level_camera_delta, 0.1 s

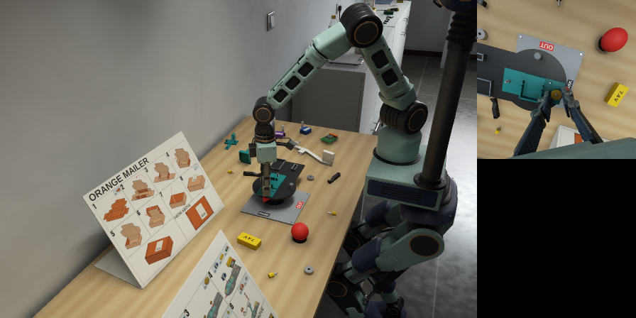R 56 777 1140, 0 100 0, 8 0 -100, 23. Base. Camera 865, -2 50 86, 100 4 0

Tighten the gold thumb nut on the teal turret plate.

R500499500500500500510
